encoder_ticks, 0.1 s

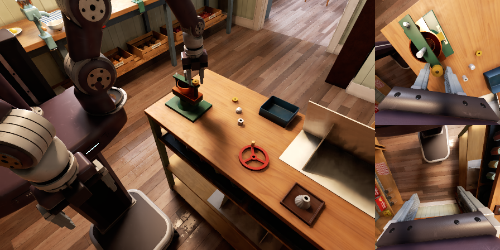R joints -38 1 23 120 0 36 38, 286 -9 265, 0 0 -100, 0 100 0, 94. L joints 82 18 33 99 0 29 -125, 112 545 177, 0 0 -100, 68 73 0, 38. Torso joints 856. Base. Camera 579 22 693, -48 46 -75, 75 66 -7
1612,2063,2313,3410,2048,2454,2483,94,2977,2257,2429,3178,2046,2373,630,38,856,0,0,2048

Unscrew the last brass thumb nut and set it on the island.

1612,2064,2313,3409,2048,2455,2483,94,2976,2253,2431,3180,2043,2366,583,0,856,0,0,2048
